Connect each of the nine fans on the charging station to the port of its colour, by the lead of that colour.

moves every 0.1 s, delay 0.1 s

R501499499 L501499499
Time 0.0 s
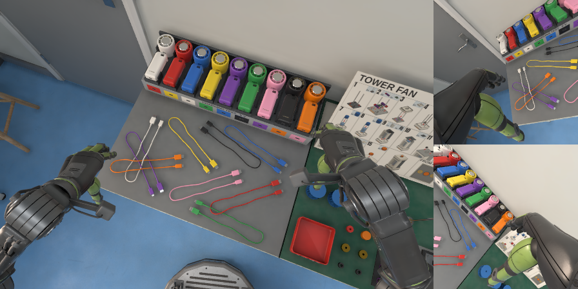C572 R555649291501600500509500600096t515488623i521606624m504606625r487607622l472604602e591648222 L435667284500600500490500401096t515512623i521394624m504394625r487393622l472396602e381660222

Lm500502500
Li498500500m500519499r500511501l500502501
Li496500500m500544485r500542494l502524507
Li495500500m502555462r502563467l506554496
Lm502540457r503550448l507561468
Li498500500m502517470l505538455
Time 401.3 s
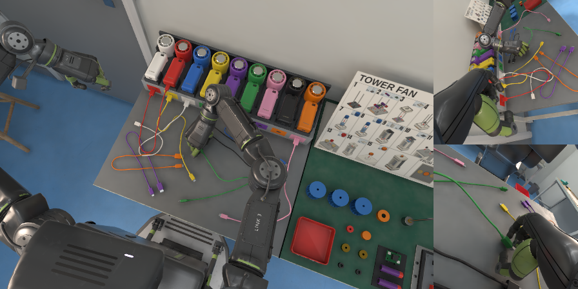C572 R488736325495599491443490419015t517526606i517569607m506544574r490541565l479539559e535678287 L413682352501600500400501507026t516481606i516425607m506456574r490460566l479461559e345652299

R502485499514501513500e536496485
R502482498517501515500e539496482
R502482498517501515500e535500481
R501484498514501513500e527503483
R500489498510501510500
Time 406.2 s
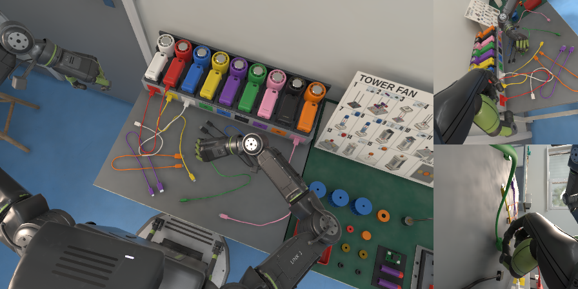C572 R487735327453570554419489443000t517541605i520550607m506544564r490543557l478541552e569696255 L413682352501600500400501507026t516481606i516425607m506456574r490460566l479461559e345652300

R500499499t502505498i501496497
R500496499t501498500i500503499m500499503r499499502l500500501
R501493498501500499500t500489501i498512500m500498508r500497506l500499503
R504488497503500496500t500485501i498517500m500499507r500498509l501498505
R505486496504500494500i498514501m500500506e508484499
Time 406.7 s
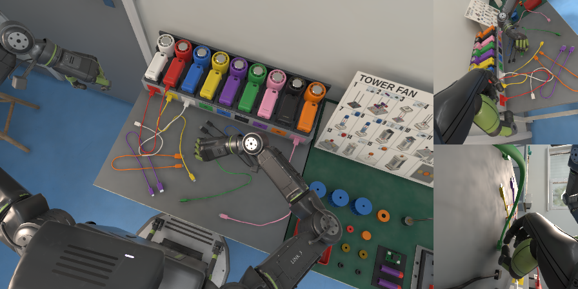C572 R487732326455570555418493443005t517532606i519561607m506543570r490540562l478540554e570694255 L413682352501600500400501507026t516481606i516425607m506456574r490460566l479461559e345652299

R505486496504500494500m500501505r500500504l500500502e508483499
R504488496504500495500t500499500i499501500l500500502
Rm500500502
R501498499l500500502
R501499499
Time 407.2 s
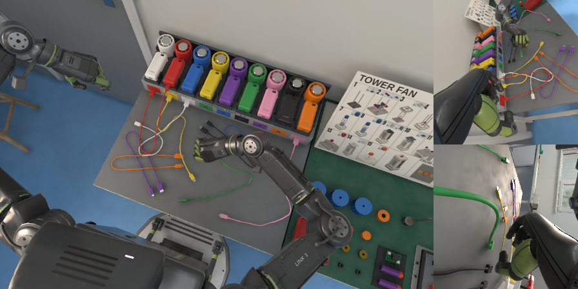C572 R489728325460570559418502443014t517527606i518568608m506544574r490540566l478540558e573688255 L413682352501600500400501507026t516481606i516425607m506456574r490460566l479461559e345652299

hold
R501499499500498499500
R500500500498494498500
R499501501497489497500l501499501
R499503502496484495500
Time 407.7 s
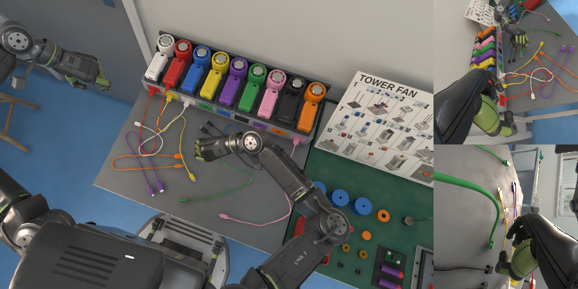C572 R489728326457573553424502435014t517527606i517567608m506543574r490540566l478539559e571688258 L413682352501600500400501507026t516481606i516425607m506456574r490460566l479461559e345652299

R499503503495481494500
R499503502495481494500
R499503501495483494500
R499501501496486495500
R499501501498491497500e487493514
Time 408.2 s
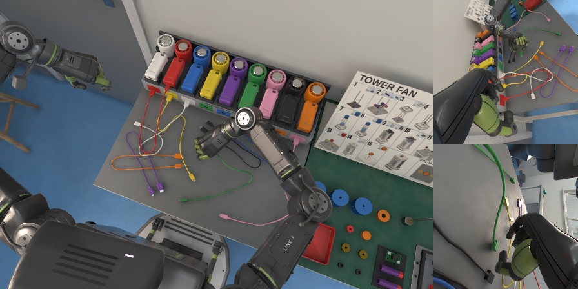C572 R488731326451582531449502414014t517527606i517567608m506543574r490540566l479539560e559686271 L413682352500600500400501507026t516481606i516425607m506456574r490460566l479461559e345652299

R500500500499496499500
hold
hold
hold
R501506500500501499500
R501512501
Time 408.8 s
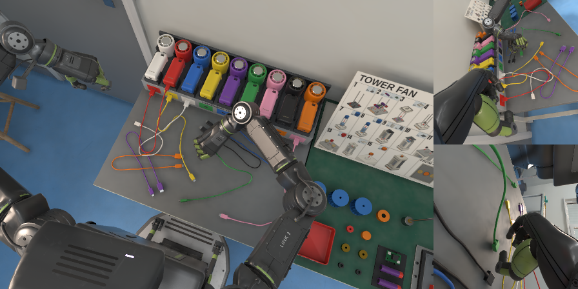C572 R488731327451582528452502412014t517527606i517567608m506543574r490540566l479539560e558685273 L413682352501600500400501507026t516481606i516425607m506456574r490460566l479461559e345652299

R500513501
R499510500500501500500
hold
hold
R501499499
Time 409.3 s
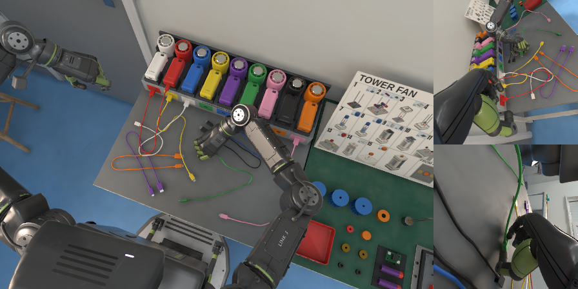C572 R488737327452583529451502413014t517527606i517567608m506543574r490540566l479539560e557687273 L413682352501600500400501507026t516481606i516425607m506456574r490460566l479461559e345652299

Rt500505500i500495500
hold
Ri500495500
Ri500495500
Rt500501500i500495500
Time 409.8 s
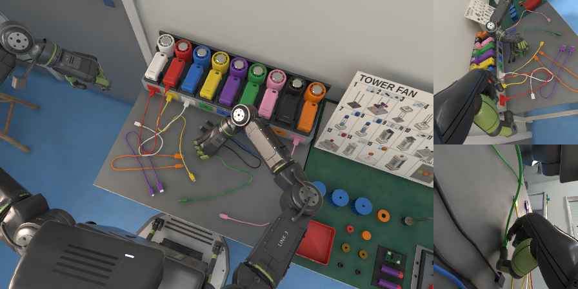C572 R488737327452583529451502413006t517531606i518562608m506543574r490540566l479539560e557687273 L413682352501600500400501507026t516481606i516425607m506456574r490460566l479461559e345652299

Rt500498500i500499500
Rt501501499i501497498m500500499r500500499l500500499
Rt501506497i501495496m500500497r500500497l500500497
Rt501509496i501493496l501500497
Rt500507497m500500497r500500497
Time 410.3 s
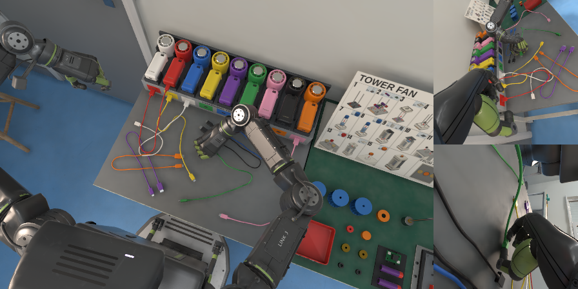C572 R488737327452583529451502413005t518532606i518560607m506543572r490540564l479539557e557687273 L413682352501600500400501507026t516481606i516425607m506456574r490460566l479461559e345652299

R500494499t501508497i502491496m500500497r500500497l501501497
R500486499i502490496m500500497r500500497
R501480499m500500497r500500497l500500498
R501479499t500508496m500500497r500500497l500500498
R500484498
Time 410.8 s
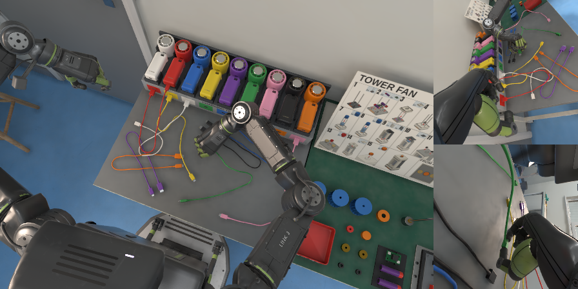C572 R488730327452583529451502413004t518532606i519560608m506544567r490540560l479539554e558684273 L413682352501600500400501507026t516481606i516425607m506456574r490460566l479461559e345652299

Rm500500497r500501498l500501498
R500497499
hold
Rm500501498r499501499l500501499
hold
R499499499501501500500t501510495i502489494m500501499l500501499
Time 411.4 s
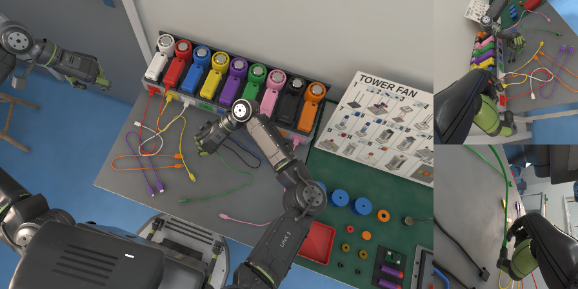C572 R488728327452583529451502413005t518532606i519560608m506544563r490541557l478541551e558684273 L413682352501600500400501507026t516481606i516425607m506456574r490460566l479461559e345652299

R494499498502506502500t501512494i502487492r500501499e506499495
R487497496503513504500
R481496495504520505500t501513494i503486492r500502499
R476496495504525506500t501513493
R476496497505527506500
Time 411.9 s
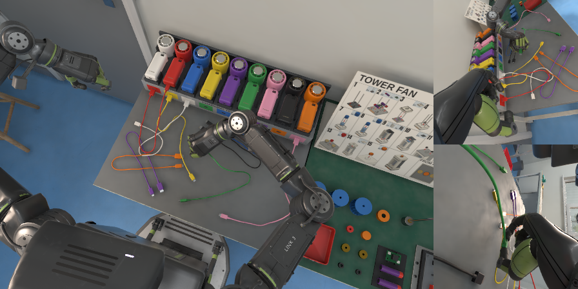C572 R479727327458578546428502430003t517533606i528558608m506545563r490543556l478542551e564686267 L413682352501600500400501507026t516481606i516425607m506456574r490460566l479461559e345652299

R480496500506528506500e512495489
R487497503506526504500e509490494
R493499506505525503500t505513493i493488492e505487499
R495500507505523502500e501491502
R495499506505520502500e496509501
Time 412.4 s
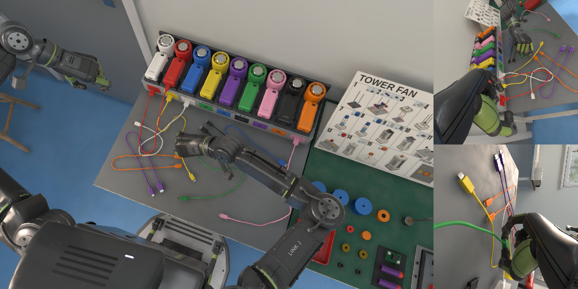C572 R473726330482570569404502472004t518533607i519560609m506545563r490543556l478542551e567681264 L413682352501600500400501507026t516481606i516425607m506456574r490460566l479461559e345652300

R495499507504520502500e491533497
R500501512505523502500e485546495
R506503518506526501500
R516505522506524501500
R525506526505520501500
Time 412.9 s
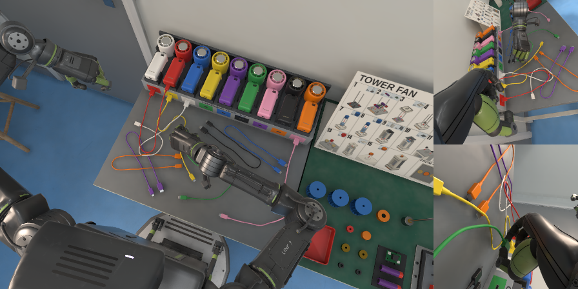C572 R476727339510563577401499514005t520532607i518560608m506545563r490543556l478542551e560701262 L413682352501600500400501507026t516481606i516425607m506456574r490460566l479461559e345652300

R526507523504514501500
R521505518503510500500
R513503510502506500500
hold
hold
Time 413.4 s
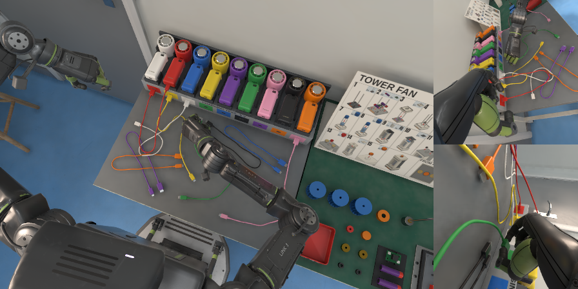C572 R485730347522560577405497530005t520532607i518560608m506545563r490543556l478542551e559705260 L413682352501600500400501507026t516481606i516425607m506456574r490460566l479461559e345652300

hold
R503499504496499501500
R505498511491498502500
R506497516486497504500
R507498518485497504500
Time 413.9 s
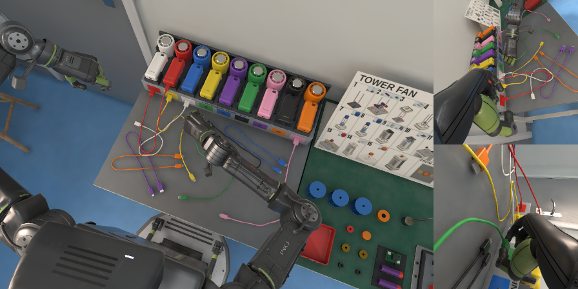C572 R486730351519570569404498528005t520532607i518560608m506545563r490543556l478542551e559698265 L413682352501600500400501507026t516481606i516425607m506456574r490460566l479461559e345652300

R507497517489498503500
R505497513494499502500
R503497506
R501498501500500501500
R501499499
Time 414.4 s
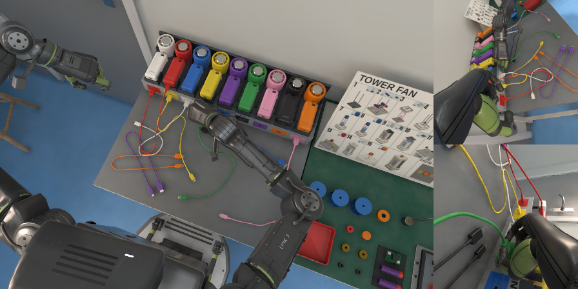C572 R488730357515578561403498526005t520532607i518560608m506545563r490543556l478542551e558692270 L413682352501600500400501507026t516481606i516425607m506456574r490460566l479461559e345652299

hold
Rt500516491i503484491
R501500500499500499500t500518490i504483490
R501501500498500499500i503482489
R500501501t501518489
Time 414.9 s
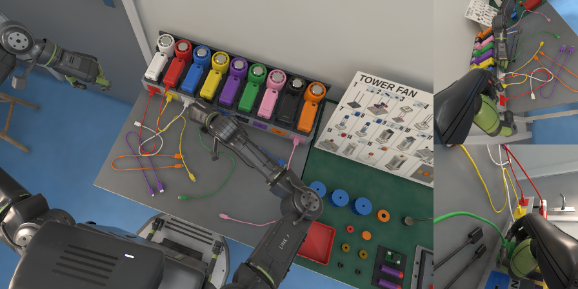C572 R488730358515579560403499526005t519532607i518560609m506545563r490543556l478542551e558691270 L413682352501600500400501507026t516481606i516425607m506456574r490460566l479461559e345652299

R500500501
R501499500
R502499500
hold
R500499501
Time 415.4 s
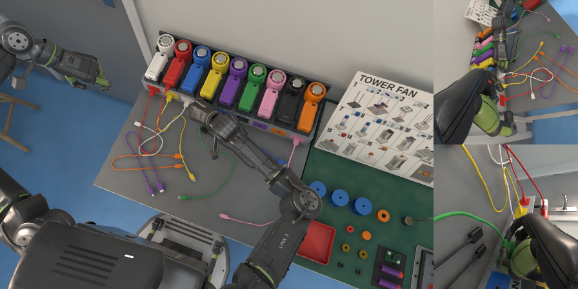C572 R489731358516579560403499526005t519533607i519560609m506545563r490543556l478542551e557691270 L413682352501600500400501507026t516481606i516425607m506456574r490460566l479461559e345652299

R500500501501501504500
R502499500503501507500
R503499500501500501500
R502499500498500494500
R501499501497500491500
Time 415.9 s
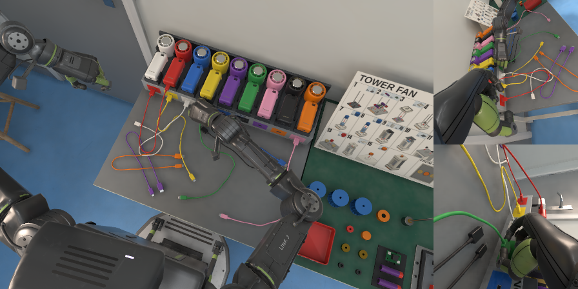C572 R489731358515579560404498527005t519533607i519560609m506545563r490543556l478542551e557692270 L413682352501600500400501507026t516481606i516425607m506456574r490460566l479461559e345652300

R500499501497500492500
R500499501499500498500
R501499502502500505500
R502499501503500508500
R503499501502500507500
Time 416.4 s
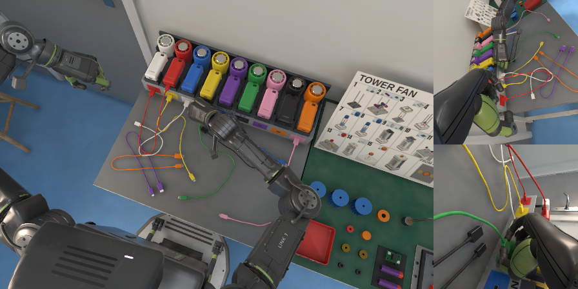C572 R489731358515578560404498526005t519532607i519560609m506545563r490543556l478542551e557692270 L413682352501600500400501507026t516481606i516425607m506456574r490460566l479461559e346652300

R503499502500500502500
R502499502499501497500
R502499502499501497500
hold
hold
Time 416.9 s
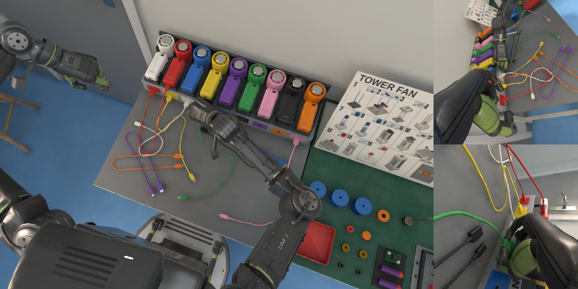C572 R489731358516578560404499527005t519532607i519560609m506545563r490543556l478542550e557692270 L413682352501600500400501507026t516481606i516425607m506456574r490460566l479461559e346652300

R501499500499501501500t501521488i503480486
R500499499499502502500t502524484i504477482
Rt502525484i504476482
R500498500500501501500t502525483i505476482
R501498500501501503500
R502499500502500505500
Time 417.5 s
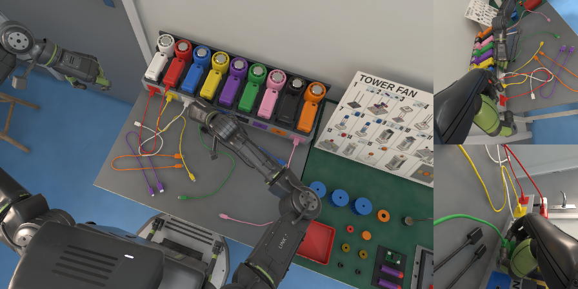C572 R488731358515579560404497529005t519532607i518560609m506545563r490543556l478542550e557693270 L413682352501600500400501507026t516481606i516425607m506456574r490460566l479461559e345652300

R503498500500500501500
R503498501498500496500
R502499502498500494500
R502499502498501495500
R503499503499501499500
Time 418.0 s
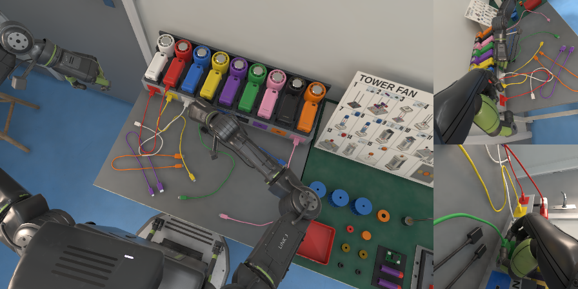C572 R489731358518579559404500528005t519533607i518560609m506545563r490543556l478542550e556691271 L413682352501600500400501507026t516481606i516425607m506456574r490460566l479461559e345652300

R503499504501500504500
R504499504502500505500
R506499504501501504500
R506499505500501501500
R507499506499501497500
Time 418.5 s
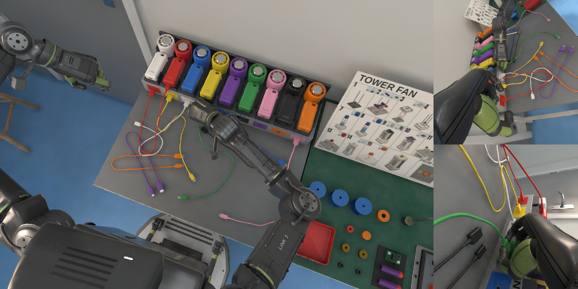C572 R488731359514579560404495528005t519533607i518560609m506545563r490543556l479542550e557693270 L413682352501600500400501507026t516481606i516425607m506456574r490460566l479461559e345652300

R507499507
R506499507499501500500
hold
R506500506499501501500
hold
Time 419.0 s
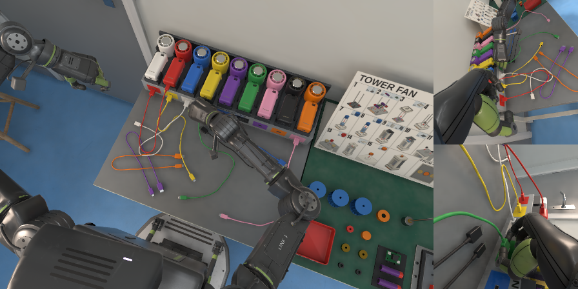C572 R489731359516578560404498528004t520533607i518560609m506545563r490543556l479542550e557692270 L413682352501600500400501507026t516481606i516425607m506456574r490460566l479461559e346652300

hold
hold
hold
R503499502496501498500
R501499499495502496500
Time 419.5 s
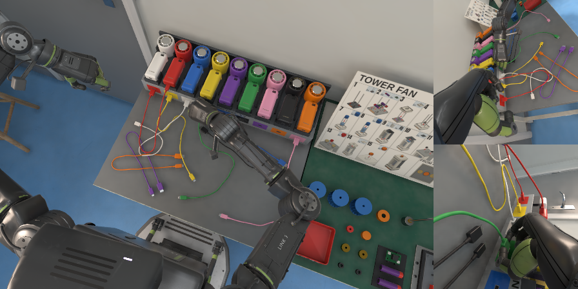C572 R489731359516578560404498528004t520533607i518560609m506545563r490543556l479542550e557692271 L413682352501600500400501507026t516481606i516425607m506456574r490460566l479461559e346652300

R501499500496502496500
R502499501497501498500
R502499501
R502499502499500502500
R503499502499500501500
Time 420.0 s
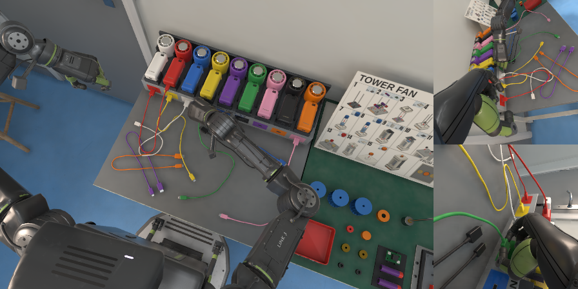C572 R489730358520579557404504529004t520533607i518560609m506545563r490543556l479542550e556691272 L413682352501600500400501507026t516481606i516425607m506456574r490460566l479461559e346652300

R503500503498501498500t500525482i506476481
R504500504499501499500
R504500504500501502500
R505500505499501501500
R506500505498501499500
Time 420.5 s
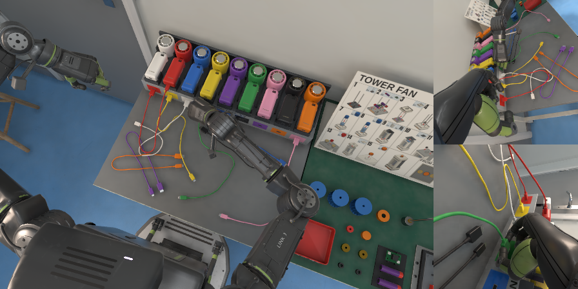C572 R489731359520579558404503529004t520533607i518560608m506545563r490543556l479542550e555691272 L413682352501600500400501507026t516481606i516425607m506456574r490460566l479461559e345652300

R506500506498501500500
R506500506499501502500
hold
hold
hold
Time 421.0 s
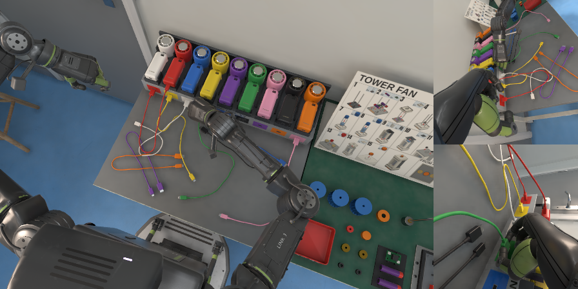C572 R489730359519579558404503528004t520533607i518560608m506545563r490543556l479542550e556691272 L412682352501600500400501507026t516481606i516425607m506456574r490460566l479461559e345652300

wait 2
R504500503t498521486i505478484
R502500500t497519488i504480487
R501499500502501499500t497517489i504482488e501498500
R501499500507501498500t498515491i503483489
R501498500509500498500t499514492i503484490
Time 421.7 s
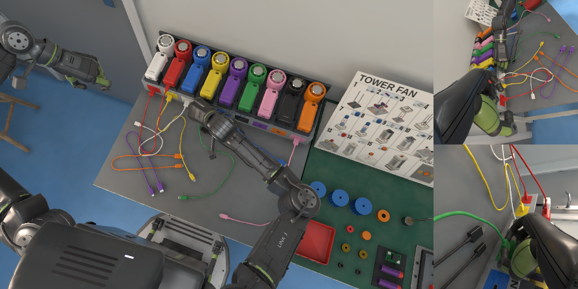C572 R489731359522575562404503529004t517533607i519560609m506545563r490543556l478542550e557691271 L413682352500600500400501507026t516481606i516425607m506456574r490460566l479461559e346652300

R501499500510500497500t500513492
R501498500510500497500t500513493i503485491
R501498500510500497500t500513493
Rt500512493i503486491
hold
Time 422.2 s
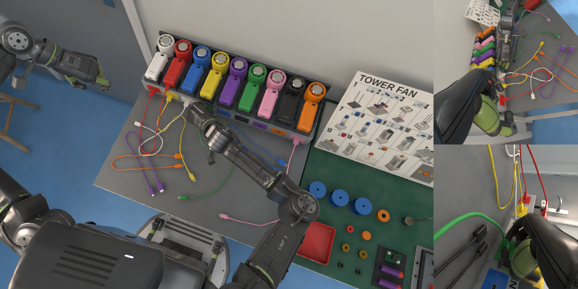C572 R489731359525564573404503529005t516532607i518560609m506545563r490543556l478542550e557697268 L413682352501600500400501507026t516481606i516425607m506456574r490460566l479461559e345652300

R501497501501500500500
Ri502487492
hold
R500498499501501502500t502516491i500484490
R499499499502504506500t503521488i497482488
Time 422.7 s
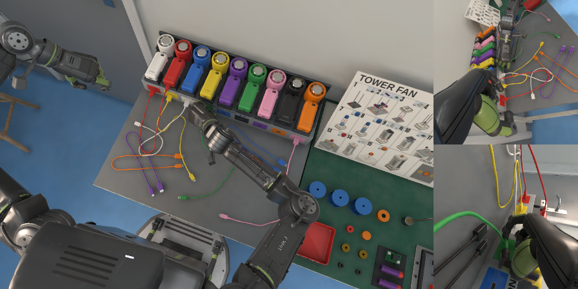C572 R489730359524563573405502530004t514533606i524559608m506545563r490543556l478542550e557697267 L413682352501600500400501507026t516481606i516425607m506456574r490460566l479461559e345652300

R500500499502506509500t505521487i498481487
R502499499502504508500i503479485
R503499500502501506500
R501500500502500504500
R500499500502500503500
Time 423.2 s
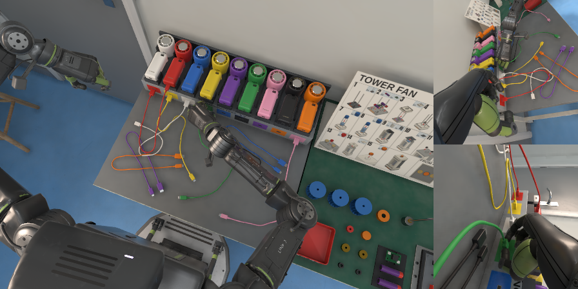C572 R489730359520564574407489535004t515533607i519560609m506545563r490543556l478542550e557703264 L413682352501600500400501507026t516481606i516425607m506456574r490460566l479461559e345652300

R501499500501500503500
hold
R502499500499500498500
R502499500499500496500
R501499501498500495500
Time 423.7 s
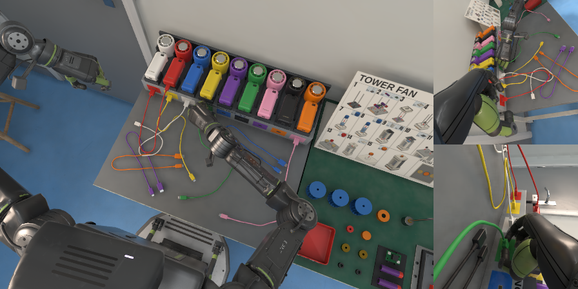C572 R489730359520564574407489535004t515533607i519560609m506545563r490543556l478542550e557703264 L413682352501600500400501507026t516481606i516425607m506456574r490460566l479461559e345652300

R501499501499500496500
R502499502500500500500
R502500502501500503500
R503500502502501503500
R503500502501501502500
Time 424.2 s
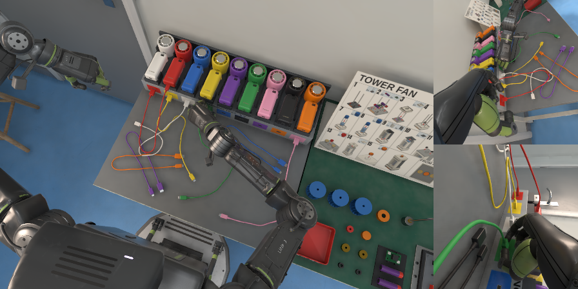C572 R489730359520563575407489535004t516533607i519560609m506545563r490543556l478542550e557703264 L413682352501600500400501507026t516481606i516425607m506456574r490460566l479461559e346652300

R503499503500500500500
hold
hold
R503499501495499500500
R502498500492498501500t505525483i505476482
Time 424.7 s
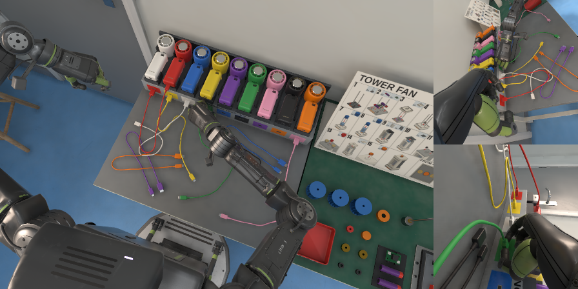C572 R489730359519566573407490534004t516533607i519560609m506545563r490543556l478542550e557701265 L413682352501600500400501507026t516481606i516425607m506456574r490460566l479461559e346652300

R502498500495498502500t505526482i505475481
R502499501499499503500i506475480
R503499502500500501500t506527481
R504499503499500498500
R505499504499501497500
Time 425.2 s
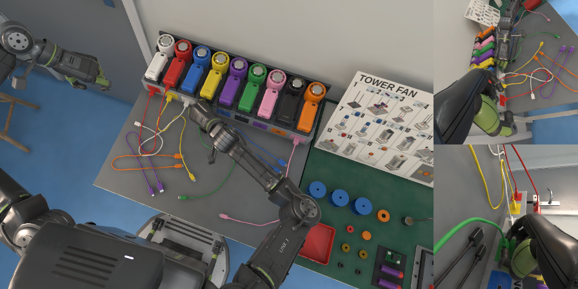C572 R489730360517569570406490533005t517533607i518560609m506545563r490543556l478542550e558698266 L413682352501600500400501507026t516481606i516425607m506456574r490460566l479461559e346652300

R505500504499501497500
R505501504499500499500
R506501504500500502500
R506501504501501502500
hold
